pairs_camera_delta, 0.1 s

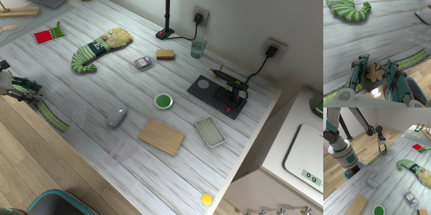R -553 -64 814, 56 27 78, 30 82 -49, 56. Camera 1463, 0 -51 -86

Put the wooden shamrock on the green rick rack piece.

position x=+0 y=+0 z=+0 grip=+19
